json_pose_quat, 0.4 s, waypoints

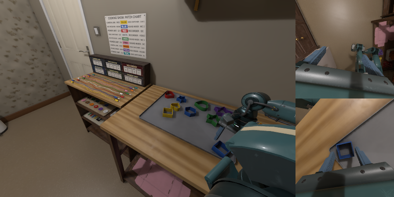R 170 -478 59, 0 22 -98, 100 -1 0, 62. L 332 434 296, 0 0 -100, 0 -100 0, 110. Base. Head -32 33. Camera 105 -47 474, 71 -44 -55, -53 -85 0
{"right": {"position": [0.170, -0.478, 0.059], "rotation": [0.077, -0.707, -0.699, -0.079], "gripper": 0.062}, "left": {"position": [0.332, 0.434, 0.296], "rotation": [0.000, 1.000, 0.001, 0.000], "gripper": 0.110}, "base": [0.000, 0.000, 0.000], "head": [-0.559, 0.577]}

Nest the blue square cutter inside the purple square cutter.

{"right": {"position": [0.171, -0.479, 0.028], "rotation": [0.076, -0.707, -0.699, -0.079]}}
